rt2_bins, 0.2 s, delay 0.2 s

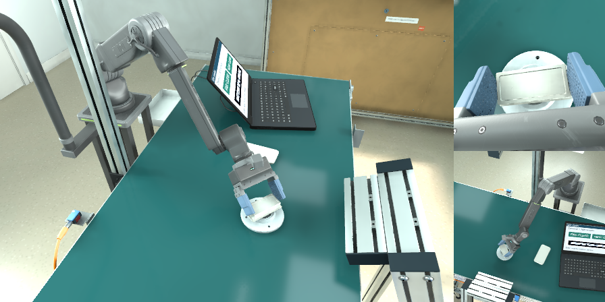R 576 -285 56, 58 -56 -59, -70 -72 0, 81. Camera 625 -793 655, -21 73 -65, 96 26 -1

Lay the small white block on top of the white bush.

0 128 128 128 128 128 128 3
